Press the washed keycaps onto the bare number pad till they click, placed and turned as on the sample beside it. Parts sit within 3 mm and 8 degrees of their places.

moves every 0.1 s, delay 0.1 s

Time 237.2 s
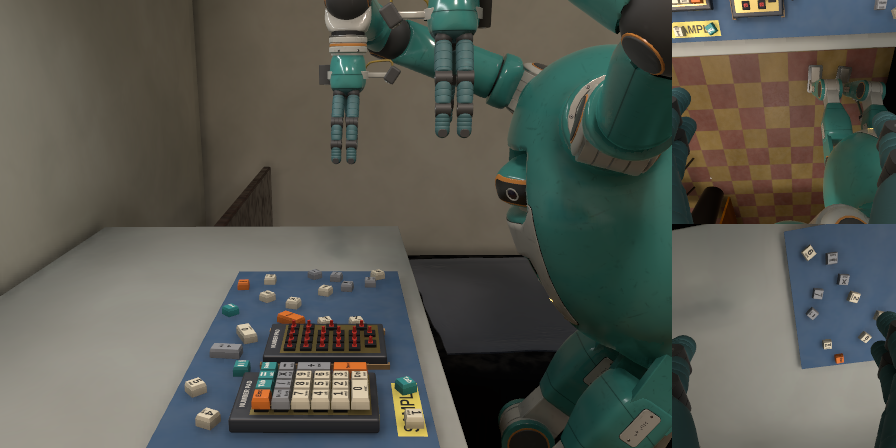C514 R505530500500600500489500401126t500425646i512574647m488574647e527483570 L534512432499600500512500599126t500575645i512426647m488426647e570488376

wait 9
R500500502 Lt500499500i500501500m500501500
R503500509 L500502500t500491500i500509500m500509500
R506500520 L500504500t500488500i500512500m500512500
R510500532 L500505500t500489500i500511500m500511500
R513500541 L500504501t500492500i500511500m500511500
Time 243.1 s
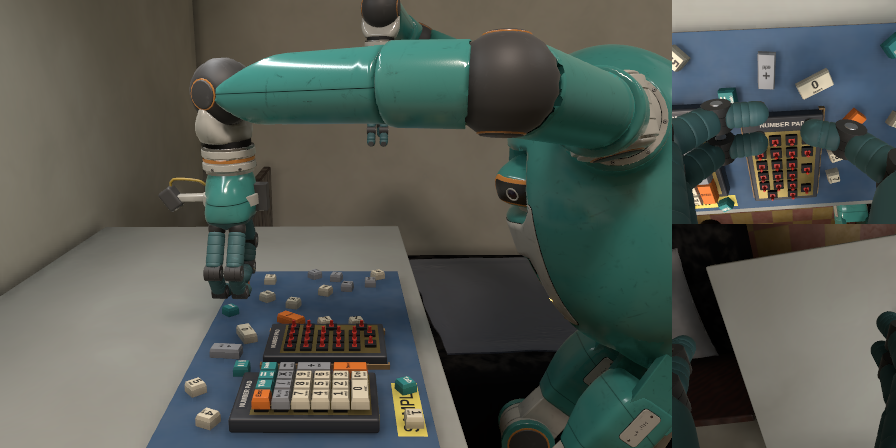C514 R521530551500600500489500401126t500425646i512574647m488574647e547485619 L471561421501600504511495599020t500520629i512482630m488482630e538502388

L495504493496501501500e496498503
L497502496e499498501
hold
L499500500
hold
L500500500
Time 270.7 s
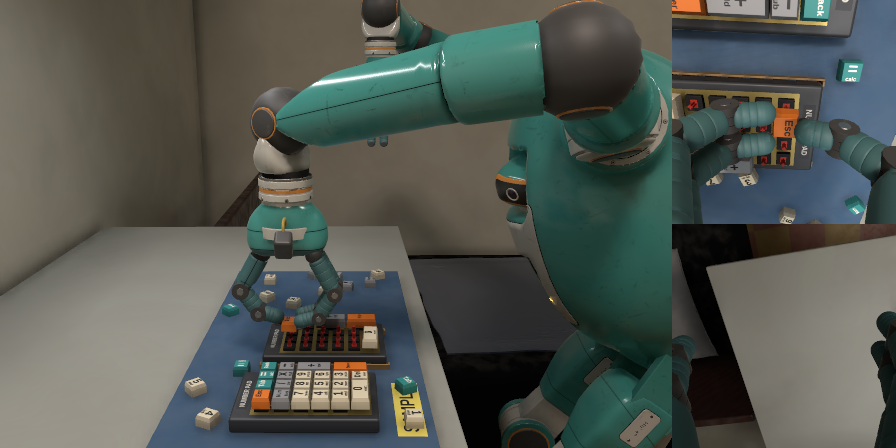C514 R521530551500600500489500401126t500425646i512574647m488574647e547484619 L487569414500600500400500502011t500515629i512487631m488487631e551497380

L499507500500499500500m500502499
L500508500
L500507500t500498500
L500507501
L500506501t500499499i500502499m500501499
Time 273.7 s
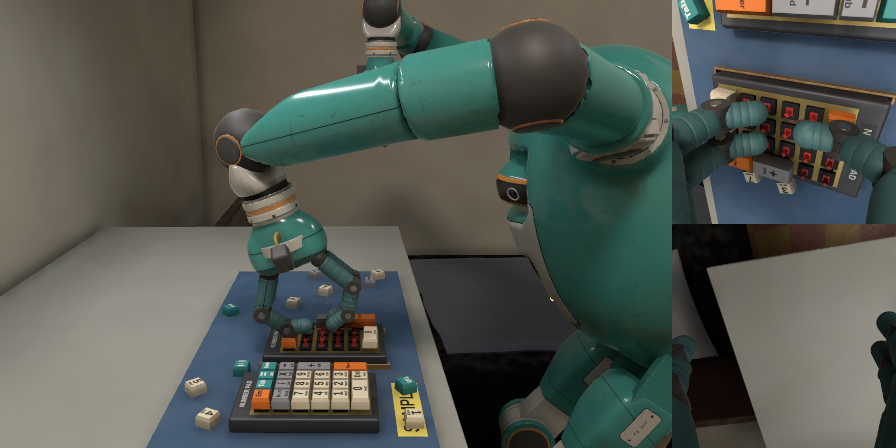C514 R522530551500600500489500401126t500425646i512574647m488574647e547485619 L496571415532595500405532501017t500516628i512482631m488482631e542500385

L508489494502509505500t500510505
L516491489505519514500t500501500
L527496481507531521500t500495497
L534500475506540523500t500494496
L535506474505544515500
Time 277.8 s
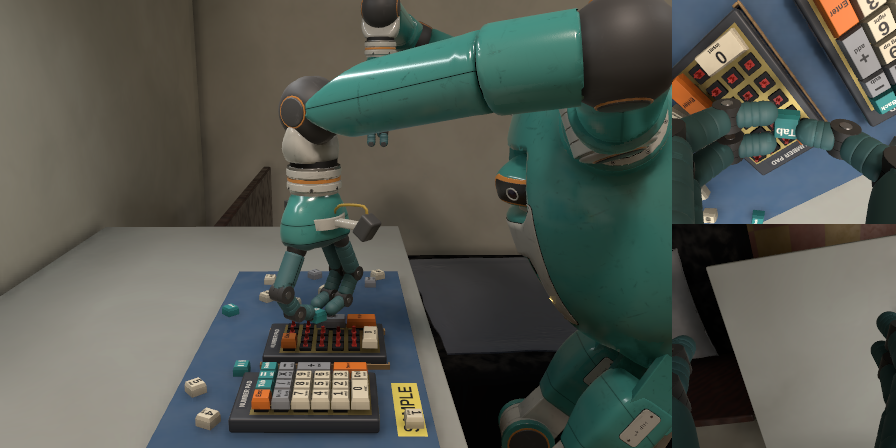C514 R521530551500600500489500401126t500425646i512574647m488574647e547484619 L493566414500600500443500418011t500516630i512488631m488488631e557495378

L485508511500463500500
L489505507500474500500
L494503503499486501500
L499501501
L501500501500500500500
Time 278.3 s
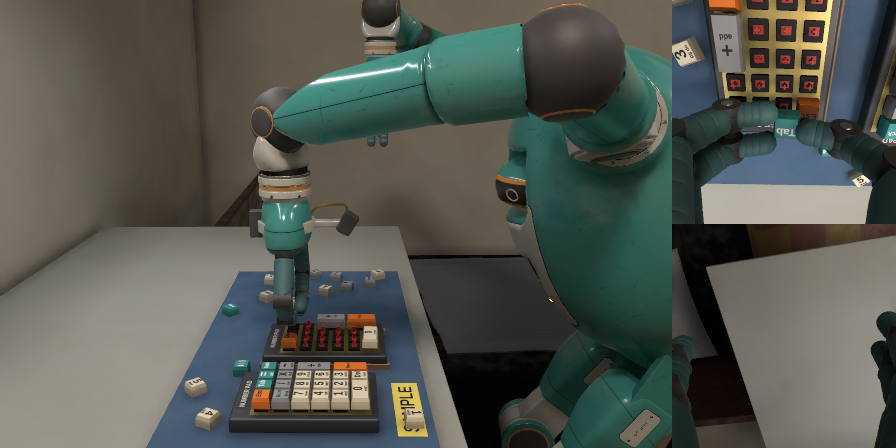C514 R521530551500600500489500401126t500425646i512574647m488574647e547485619 L486569419500600499498499400011t500516630i512488631m488488631e549497381

L500500500
hold
hold
L501503501501498500500t500497499i500503498m500503499
L502506501502497500500m500502499
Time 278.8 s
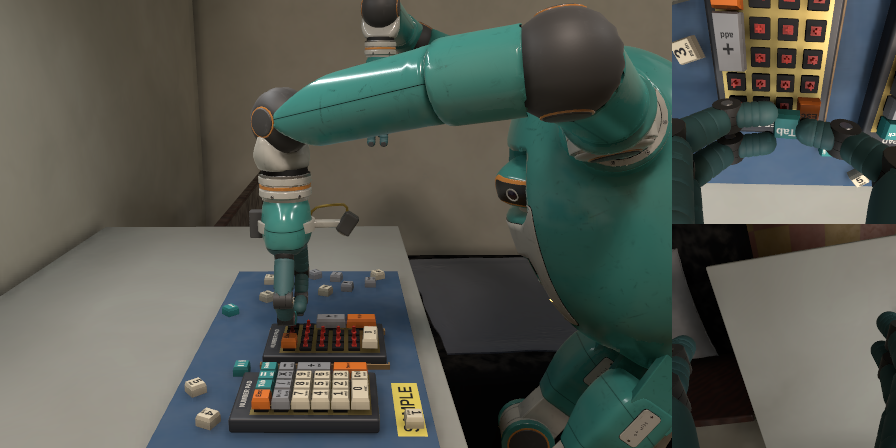C514 R521530551500600500489500401126t500425646i512574647m488574647e547485619 L486569419500600499498499400011t500516630i512488631m488488631e549498381

L501507500
L500506500t500498499
L500505500
L500503500i500502498
L500502500t500499500i500501500m500501500
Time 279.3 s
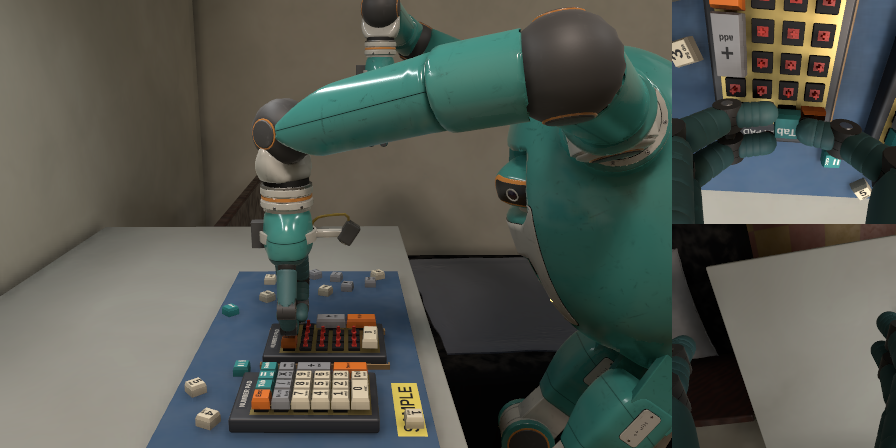C514 R521530551500600500489500401126t500425646i512574647m488574647e547485619 L486572420500600501500501400011t500516630i512488631m488488631e549498381

Lt500501500i500499500m500499500
Lt500502500i500498500m500498500
Lt500504500i500496500m500496500
Lt500505500i500495500m500495500
hold
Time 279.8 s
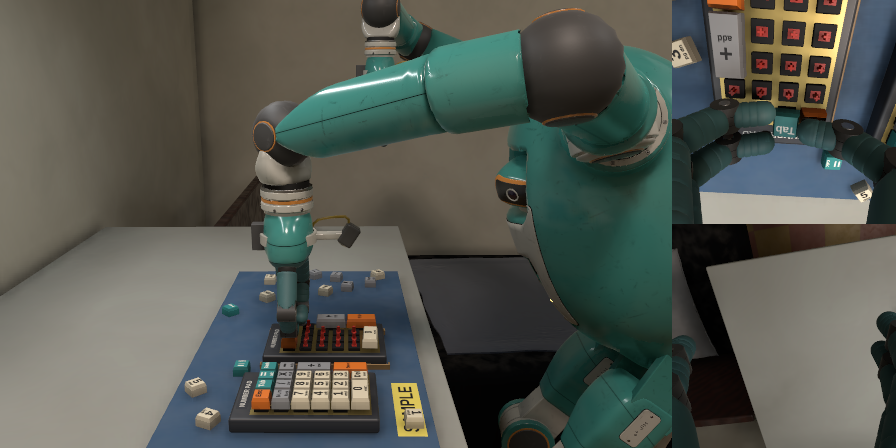C514 R521530551500600500489500401126t500425646i512574647m488574647e547485619 L486573420500600501500501400015t500518629i512486631m488486631e549498381

Lt500504501i500498500m500498500
L500499501501499500500
L500497502503499500500
L500494504506500500500
L500494513512500500500t500498500i500499500m500499500
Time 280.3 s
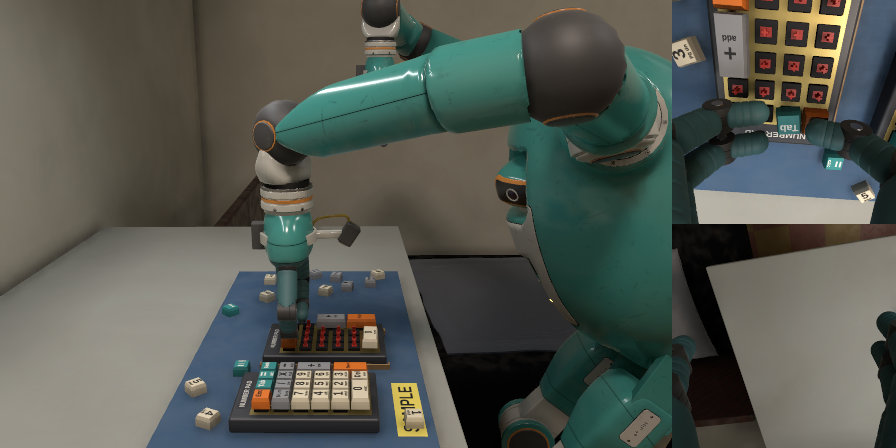C514 R521530551500600500489500401126t500425646i512574647m488574647e547485619 L486572420500600503501503400023t500523630i512482631m488482631e549498381

L499495521517500500500t500497500
L499496520519500500500t500497499
L500497514519500500500
L500502506512500500500
L500507501m500500499
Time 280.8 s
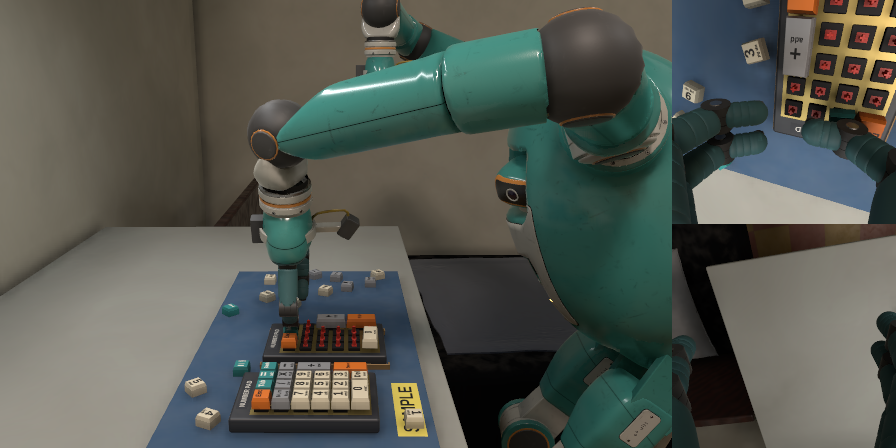C514 R521530551500600500489500401126t500425646i512574647m488574647e547485619 L486569429500595532501532405022t500520629i512482631m488481631e552499379

L500512499
L501517499t500500501
L501517499
Lt500503504
Lt500505505
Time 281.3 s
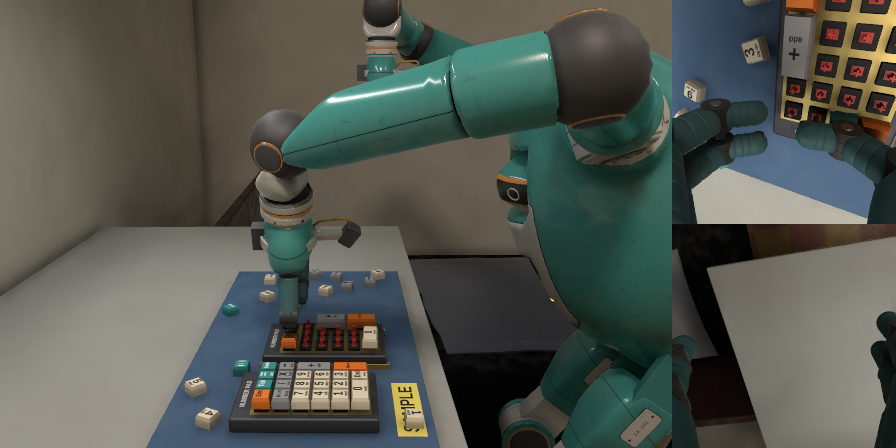C514 R522530551500600500489500401126t500425646i512574647m488574647e547485619 L486571429498594534501534406017t500516626i512482631m488482630e552499379

L501514502t500506505
L501512502t500507506
L501502502t500508506
L500492502503502500500t500509506
L499492499501509503500
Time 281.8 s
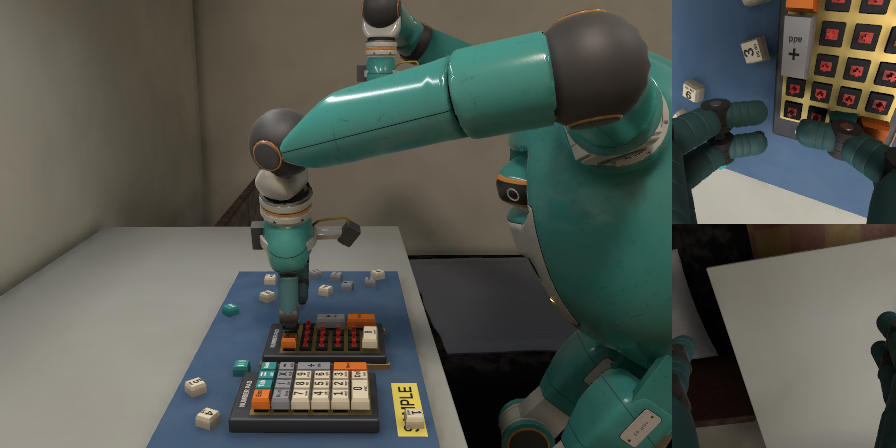C514 R522530551500600500489500401126t500425646i512574647m488574647e547485619 L486571429499594533501533406019t500518629i512482631m488482630e552499379

L499494497498518506500t500502500
L498498496495529509500t500497497
L496498495493539511500t500496497e495498503
L495498494492544511500e492497505
L495498493491547511500
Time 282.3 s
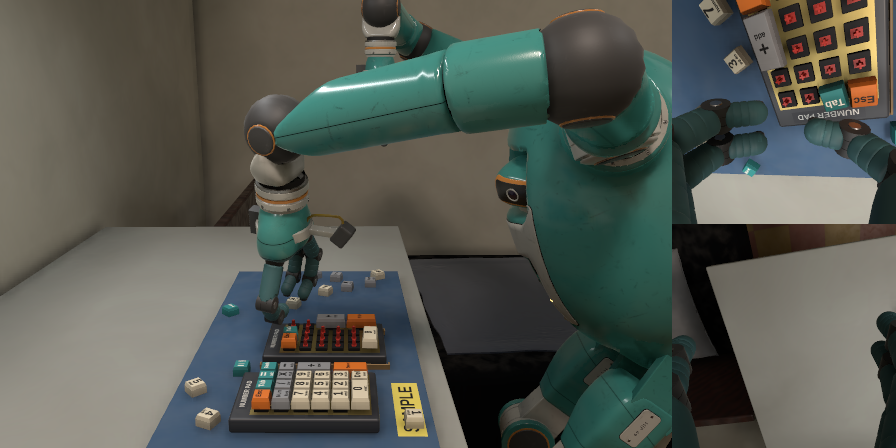C514 R521530551500600500489500401126t500425646i512574647m488574647e547484619 L485568427500596527457525413023t500521630i512482631m488482630e551498380

L495500493491548510500
L495499493491548508500t500499500
L495500493490549506500
L495500493490549504500
L495500493492549503500
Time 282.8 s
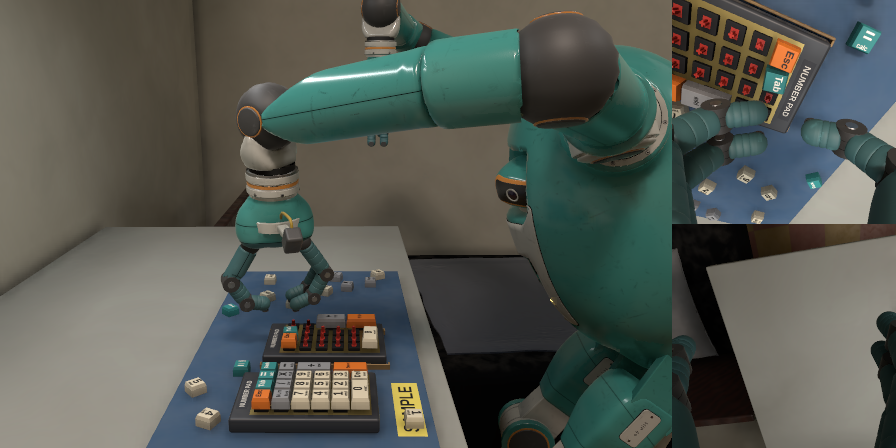C514 R521530551500600500489500401126t500425646i512574647m488574647e547485619 L482567423500600510402502479021t500520630i512482631m488482630e547499382

L495500493494550501500
L495501493496549500500e496499503
L495502493499549500500
L495502493500549500500
L496503492500549500500
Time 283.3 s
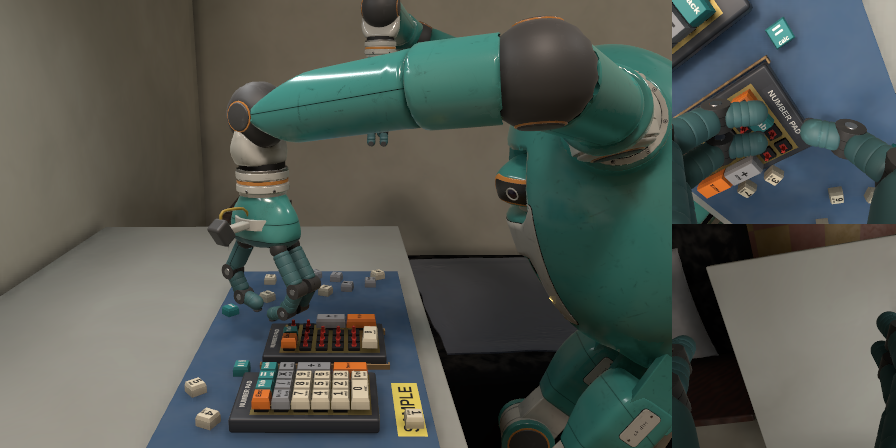C514 R521530551500600500489500401126t500425646i512574647m488574647e547484619 L479568419500600500425500566021t500520630i512482631m488482630e544500383

L496501492500549500500
L495500492500549499500
L495500492500549499500
L495501492501550499500
L496500492501549500500e499498502
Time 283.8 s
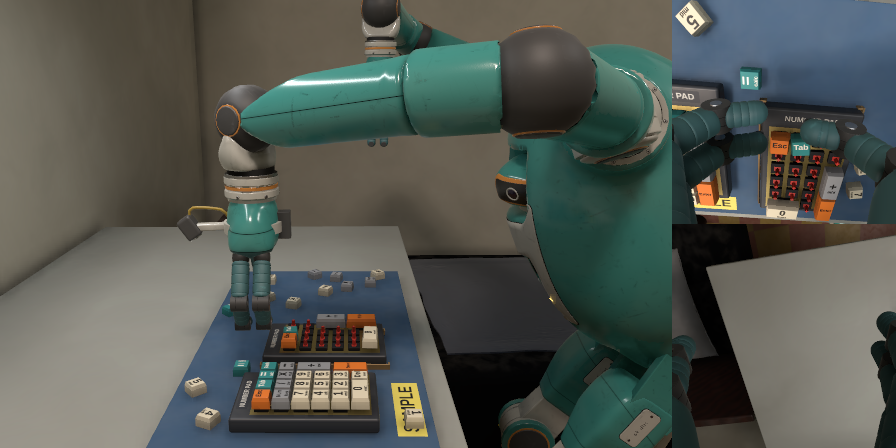C514 R521530551500600500489500401126t500425646i512574647m488574647e547484619 L477568415500600499508501600021t500520630i512482631m488482630e544502383

L496500492500549500500
L495499492500549500500
L495500493500549499500
L496501493500547499500
L496502493500544500500
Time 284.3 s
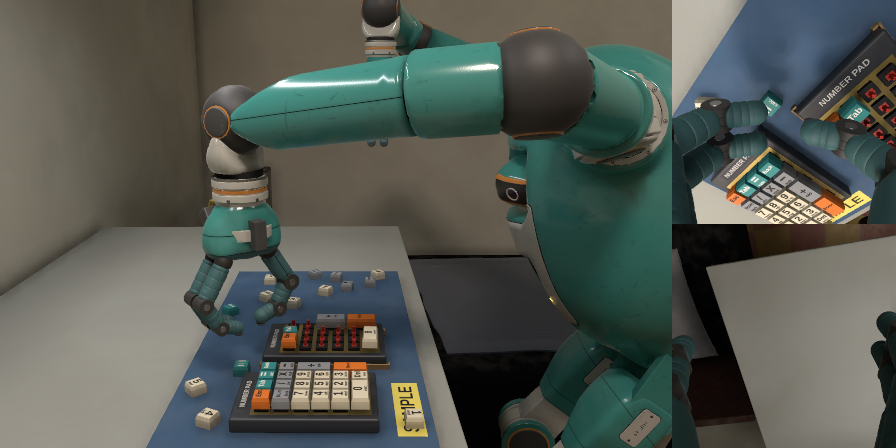C514 R521530551500600500489500401126t500425646i512574647m488574647e547484619 L474568410500600500585500553021t500520630i512482631m488482630e543502384

L497512494500536500500
L498521496500525500500
L499516498500513500500
L500506500500504500500
hold
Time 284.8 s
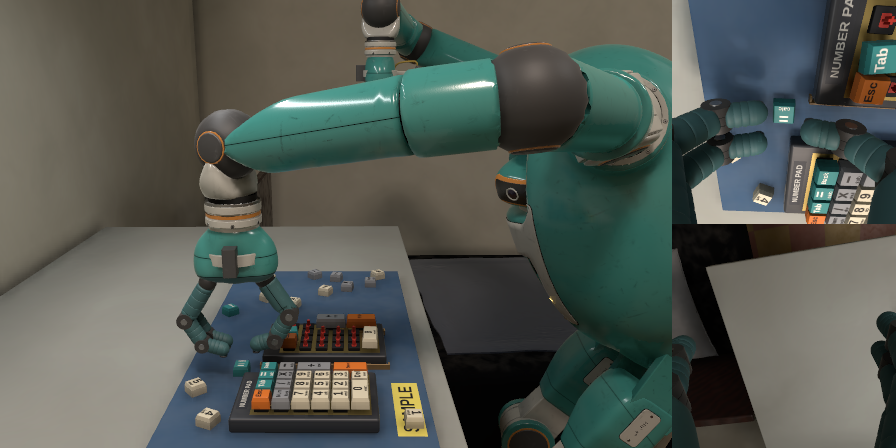C514 R521530551500600500489500401126t500425646i512574647m488574647e547484619 L473574408500600500600500499021t500520630i512482631m488482630e543505384

L500500500
L500501499
L500507499
L500512499500499500500
L500512499
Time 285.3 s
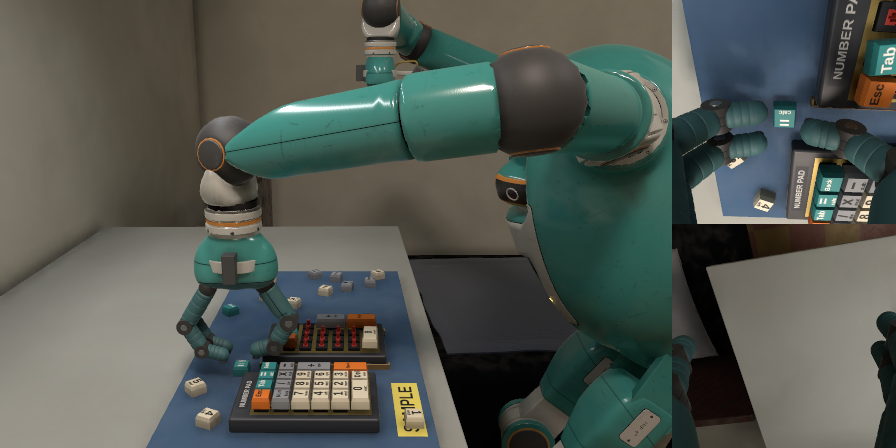C514 R521530551500600500489500401126t500425646i512574647m488574647e547484619 L473577407500600500600500499021t500520630i512482631m488482630e543505384

L500507500t500496500i500505500m500504501
L500503500t500495500i500506500
Li500506499m500505500
Lt500496500i500506500m500506500
Lt500502500i500501500m500506500
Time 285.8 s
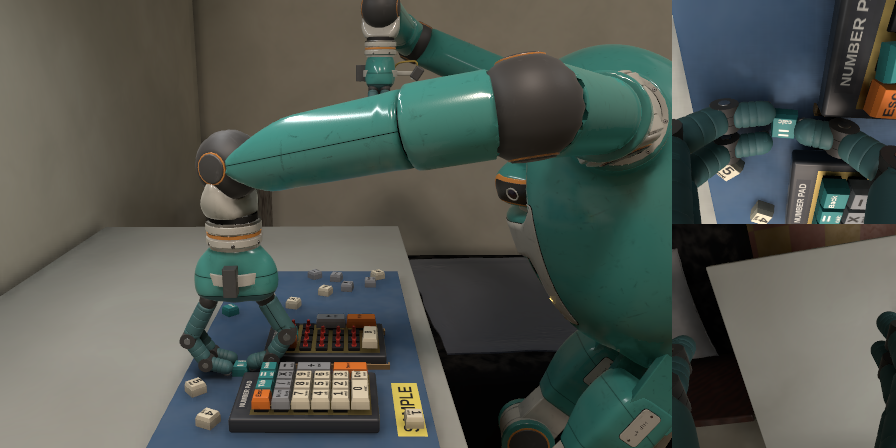C514 R521530551500600500489500401126t500425646i512574647m488574647e547484619 L473579407500600500600500499012t500515630i512487631m488486631e542507384

Lt500501499i500501499m500501499
Lt500498498i500502498m500501498
Lt500496498i500503498m500501498
L500499501
L500494500t500496498m500502499
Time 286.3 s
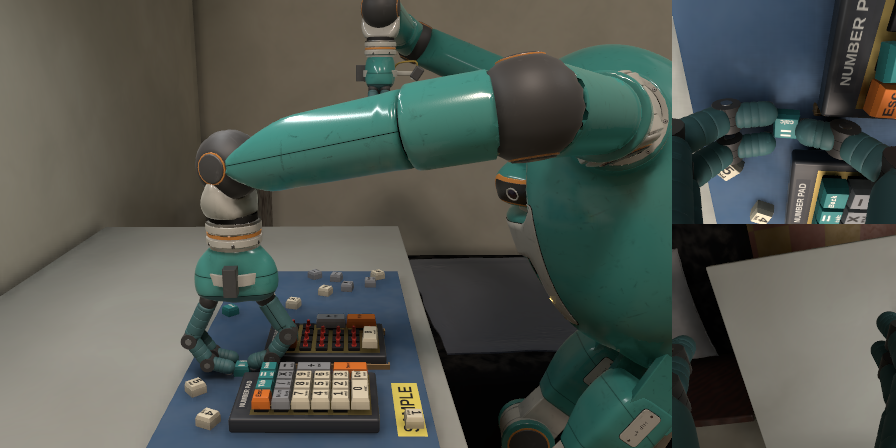C514 R521530551500600500489500401126t500425646i512574647m488574647e547484619 L473579407500600500600500499012t500516629i512488631m488487630e542507384

L500488500500499500500i500504498
L501483501500491500500e501490500
L502480503500481500500
L503480504500469500500
L504483505500460500500
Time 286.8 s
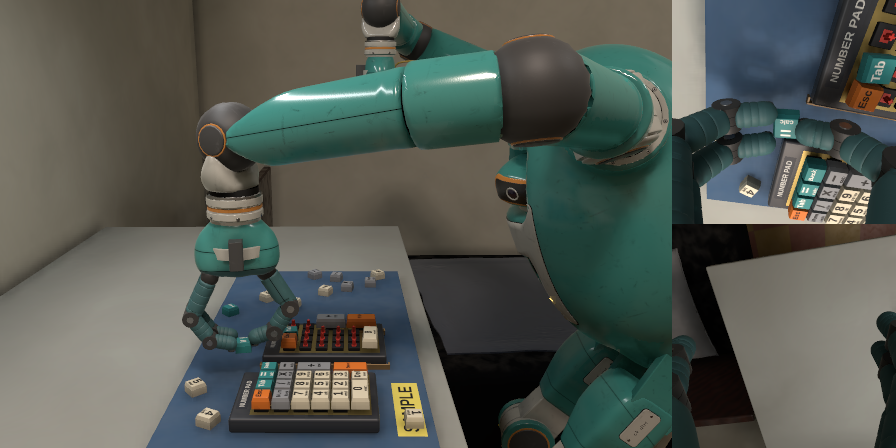C514 R521530551500600500489500401126t500425646i512574647m488574647e547484619 L474571408500600500598500520011t500516629i512488631m488487630e543503384

L504489505500455500500
L504494506499453501500
L504497507499451501500
L505497506500451500500
L505497506500451500500
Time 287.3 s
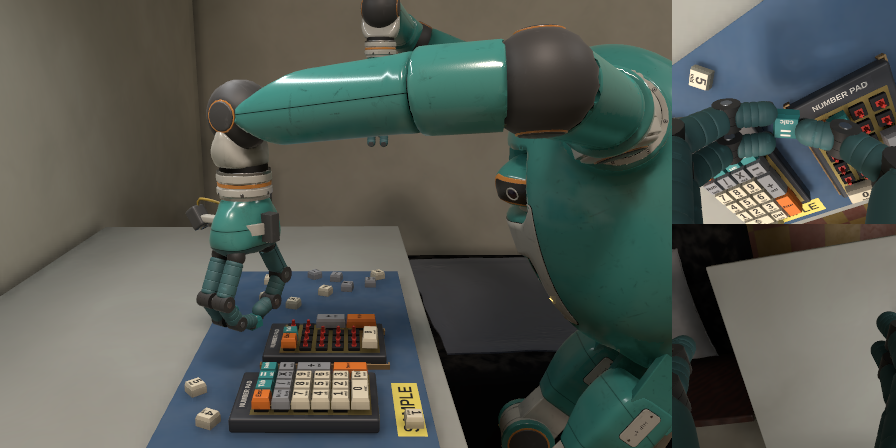C514 R521530551500600500489500401126t500425646i512574647m488574647e547484619 L476567411500600499548501588011t500516629i512488631m488487630e544501383

L504498506500451501500e503494500
L504499506500452501500
L505499506500451500500
L505500506500451500500
L505500506500451501500
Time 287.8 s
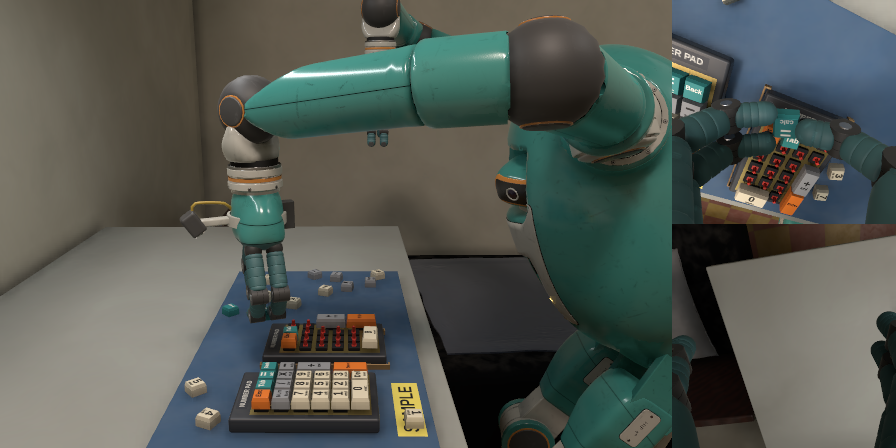C514 R521530551500600500489500401126t500425646i512574647m488574647e547484619 L479566415500600500459500591011t500516629i512488631m488487630e545500383

L505500506499451501500
L505500506500451500500
L504500506500451500500
L504500506500451500500e502496500
L505500506500451500500e502495500
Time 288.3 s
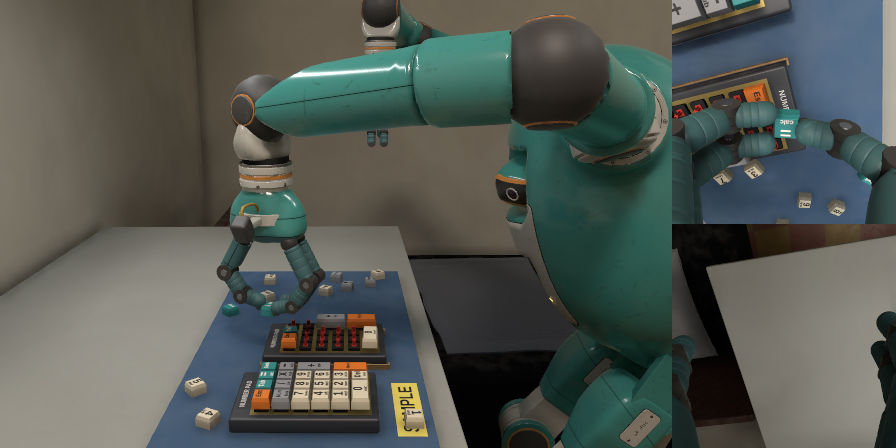C514 R521530551500600500489500401126t500425646i512574647m488574647e547484619 L481566418500600500402500522011t500516629i512488631m488487630e546499382

L505500506500451501500
L505501506500452501500
L504501506500452500500
L504503506500451500500
L505505506500451500500
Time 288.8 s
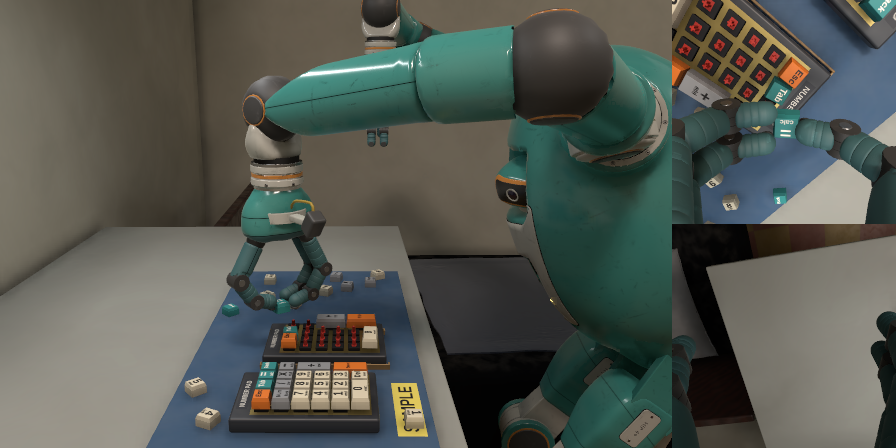C514 R521530551500600500489500401126t500425646i512574647m488574647e547485619 L484566421500600500424500435011t500516629i512488631m488487630e547498382

L505505506500454500500
L504504505500457500500e500496501
L503504504500465500500e499498501
L502502503500475500500e500500500
L502502502500486500500
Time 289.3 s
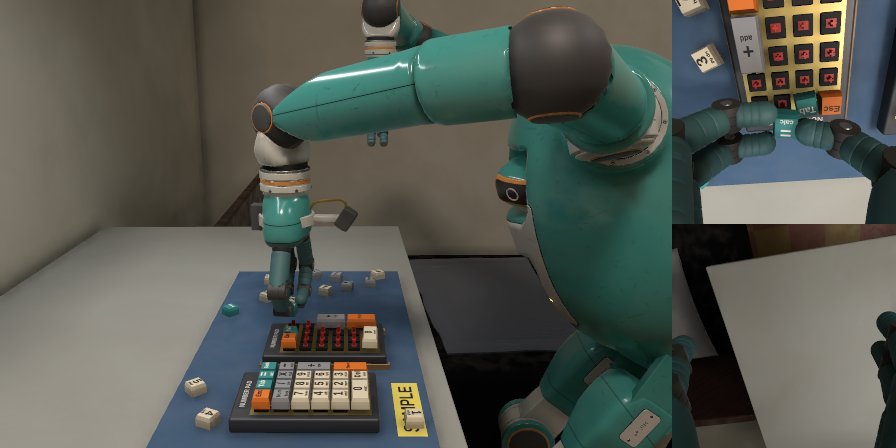C514 R521530551500600500489500401126t500425646i512574647m488574647e547484619 L486569424500600500490500401011t500516629i512488631m488487630e547498382

hold
hold
L500504500500498500500
L501507501500495500500t500497499
L501508501m500501500
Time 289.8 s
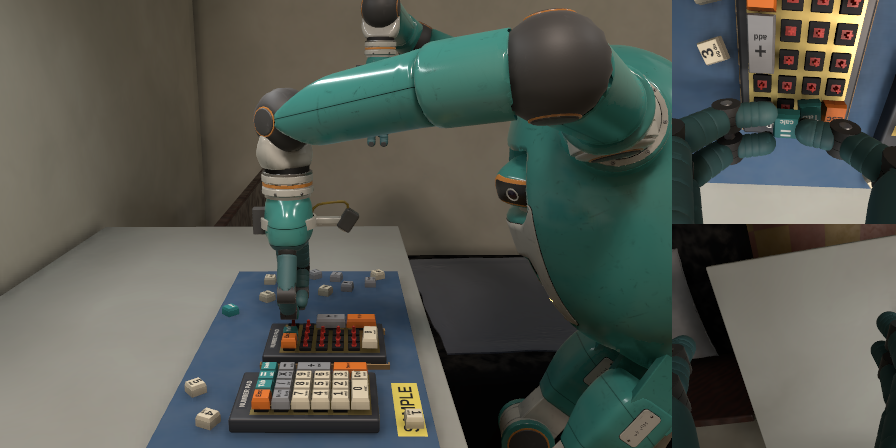C514 R521530551500600500489500401126t500425646i512574647m488574647e547485619 L486570424500600500501500400011t500516629i512488631m488487630e547498382

L500506501500499500500
L500505500i500503498
L500504500t500498500i500503499
Lt500499500i500501500m500501500
Lt500501500i500499500m500499500
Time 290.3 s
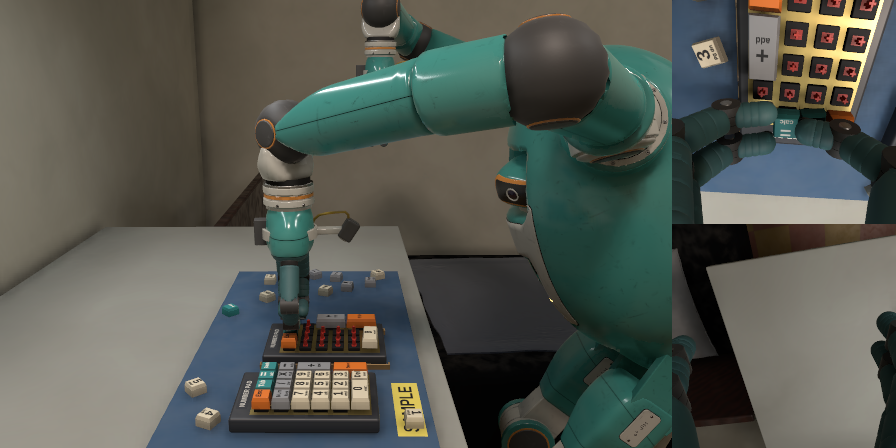C514 R521530551500600500489500401126t500425646i512574647m488574647e547485619 L487573425500600500503500400011t500516630i512487631m488487631e546499383

Lt500503500i500498500m500498500
Lt500504500i500496500m500496500
Lt500505500i500496500m500496500
hold
Lt500503500
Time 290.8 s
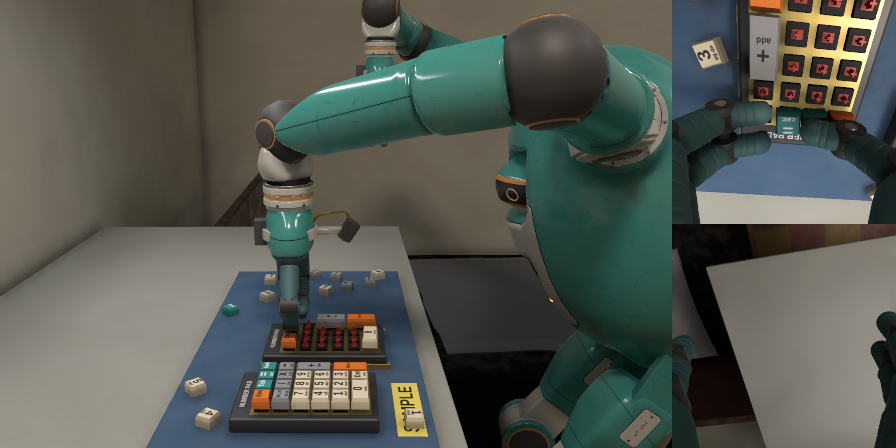C514 R521530551500600500489500401126t500425646i512574647m488574647e547485619 L487573425500600500503500400019t500520629i512484631m488483631e546499383

hold
hold
Lt500500501
L500497501504500500500
L500494504508500500500
L499494513513500501500t500498500i500499500m500499500
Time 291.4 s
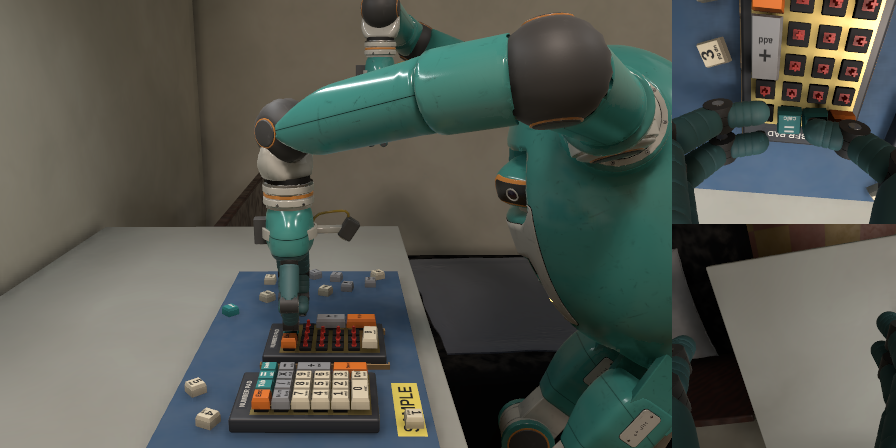C514 R521530551500600500489500401126t500425646i512574647m488574647e547485619 L487572425500600504503504400022t500522630i512483631m488483631e547499382

L499495521517499501500
L499495520520500500500
L499497515519500500500
L499502507511500501500i500500499
L500507501504500501500
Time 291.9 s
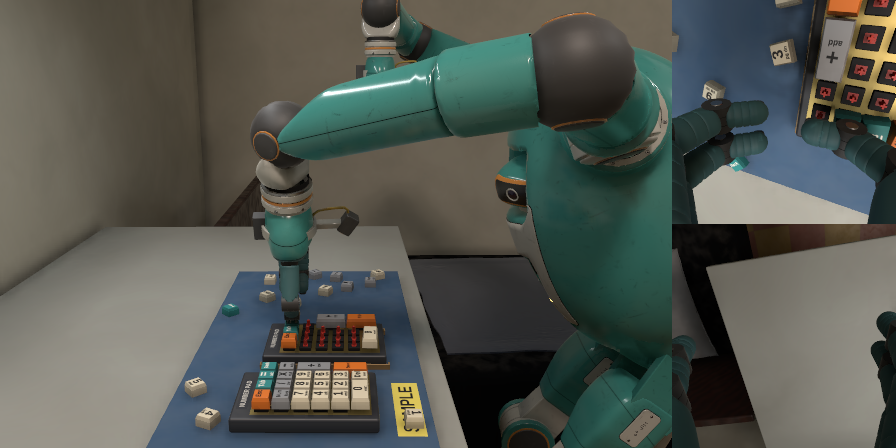C514 R521530551500600500489500401126t500425646i512574647m488574647e547485619 L486570435499594534503534406021t500520630i512482631m488482631e550499380

L501512499501500500500
L501517498
L501516499
Lt500504503
Lt500506504
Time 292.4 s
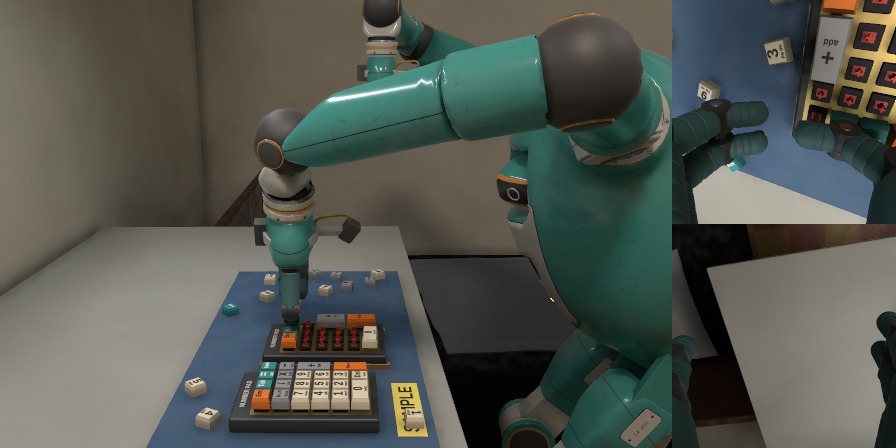C514 R522530551500600500489500401126t500425646i512574647m488574647e547484619 L486571434497594534503534406016t500515626i512482630m488482631e551500380

Lt500507505
L501512501t500508506
L501502501t500508506
L499492502502502499500t500509506
L493490506494508501500
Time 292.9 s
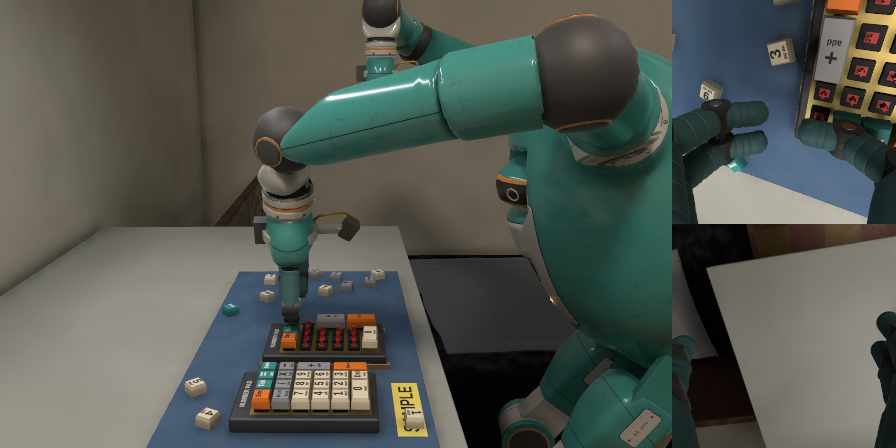C514 R521530551500600500489500401126t500425646i512574647m488574647e547485619 L486570434498594533502533406021t500520630i512482630m488482631e551500380

L485492512485516504500t500501500e471500518
L474497520478527504500t500497498
L466500525476535504500t500496497
L464506525484537503500
L466512523494536501500t500498499
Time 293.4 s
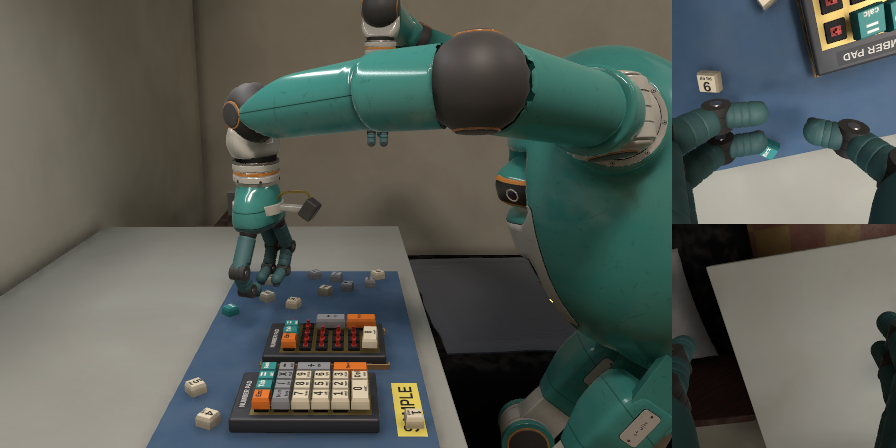C514 R521530551500600500489500401126t500425646i512574647m488574647e547485619 L473568443500600502458502409022t500521630i512482630m488482631e533502392

L473515518499530500500
L480515513500522500500
L489509507500511501500
L497503502500503501500
hold
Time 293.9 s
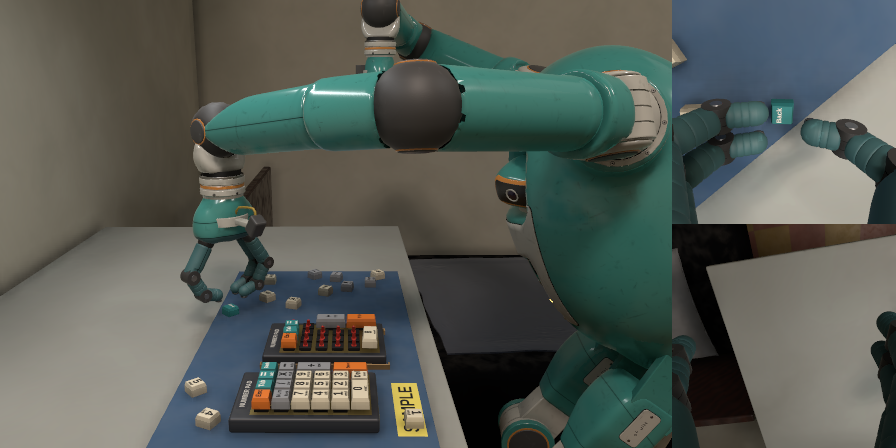C514 R521530551500600500489500401126t500425646i512574647m488574647e547485619 L462574450500600499425499434021t500520629i512482630m488482631e521508406

hold
L501507501
L501513502500499500500
L501512501
L500507500t500496500i500504500m500505499
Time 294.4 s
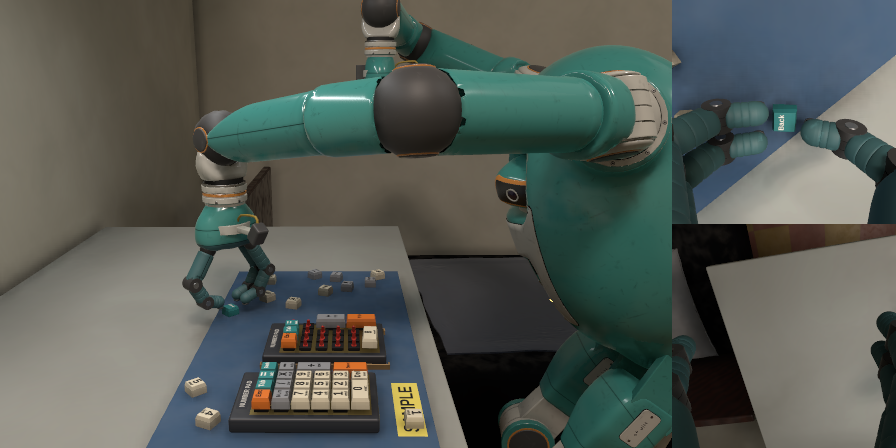C514 R521530551500600500489500401126t500425646i512574647m488574647e547485619 L463578450500600499426499433021t500520629i512482630m488482631e521509406

L500504500t500495500i500505500m500506499
hold
L500500500t500496500i500505500m500505500
Lt500502500i500502500m500500501
Lt500500499i500501499m500501499
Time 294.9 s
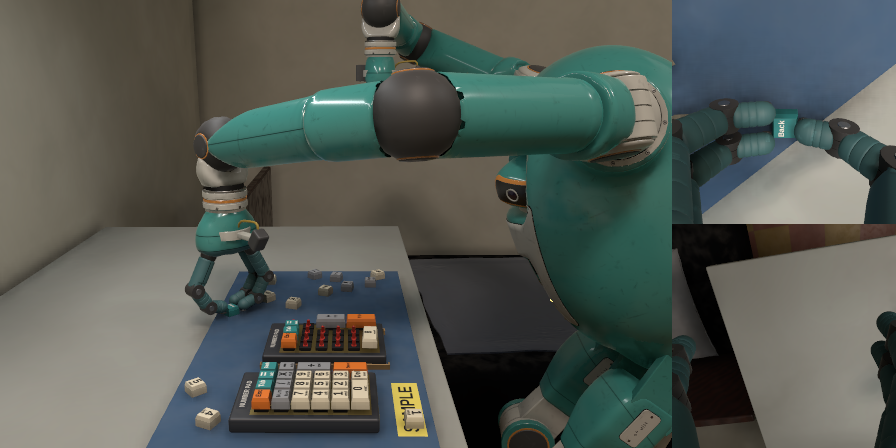C514 R521530551500600500489500401126t500425646i512574647m488574647e547485619 L463579450500600499426499433012t500515630i512487631m488487631e521510406

Lt500498497i500502498m500502498
Lt500497498
L500499500t500496499i500502499m500503499
L500494500
L500488500500501500500i500503499
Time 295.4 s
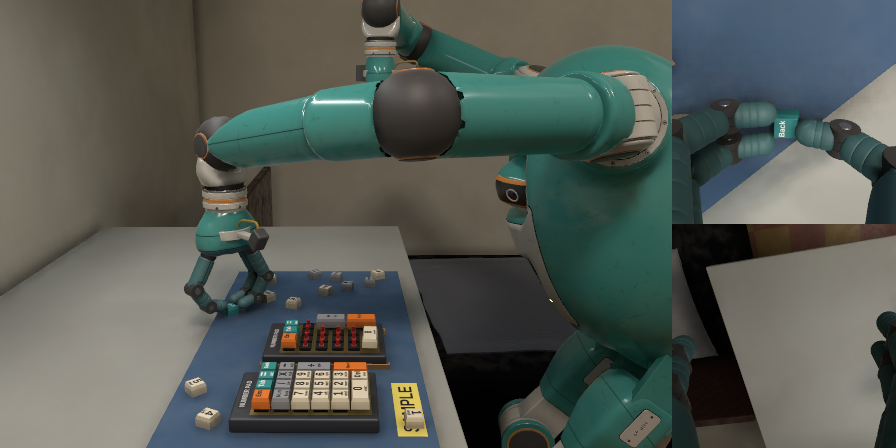C514 R521530551500600500489500401126t500425646i512574647m488574647e547485619 L463579450500600499426499433012t500516629i512487630m488487631e521510406

L502483498500510500500
L504480496501521500500e504489495
L507480494501533499500e507489492
L509483492500542499500e508491491
L510489490500549499500
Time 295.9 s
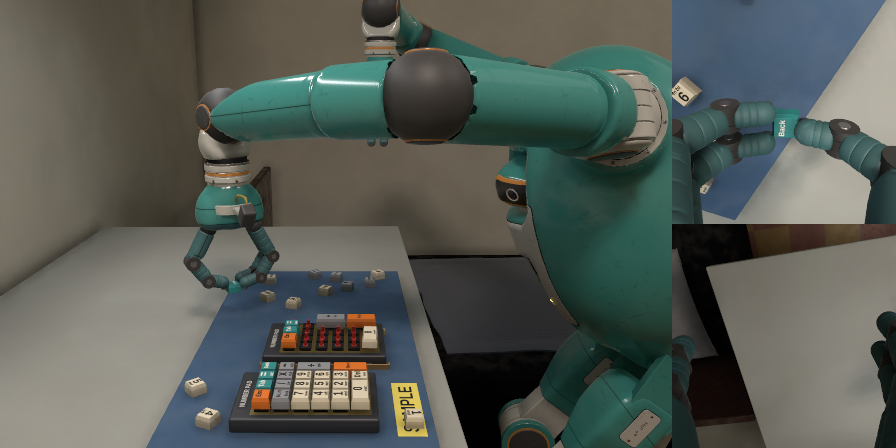C514 R521530551500600500489500401126t500425646i512574647m488574647e547485619 L465569448500600500406500466011t500515630i512487631m488487631e523505403

L511494490500552499500
L511497490500552499500
L511496490500552500500
L511498490500553499500
L511499490500553499500
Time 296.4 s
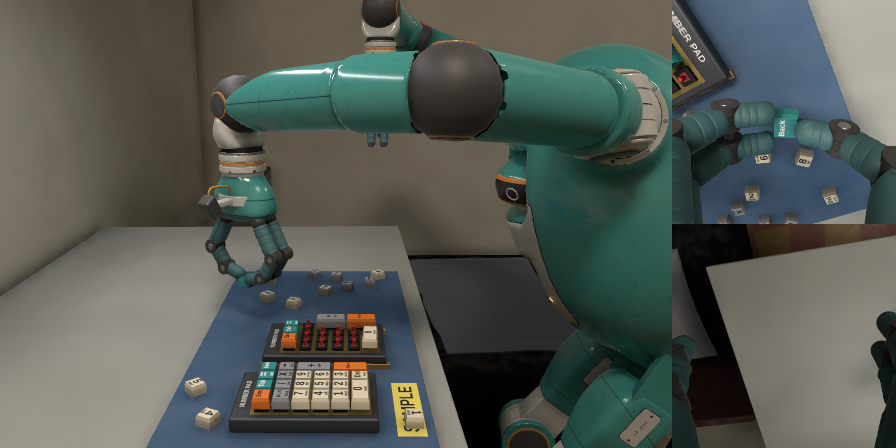C514 R521530551500600500489500401126t500425646i512574647m488574647e547484619 L471566443499600499419500559011t500515630i512487631m488487631e528503397

L511500490500553499500e510497490
L511500490501553499500e511495490
L511500490501553499500
L511500490500552500500
L511501490500553499500
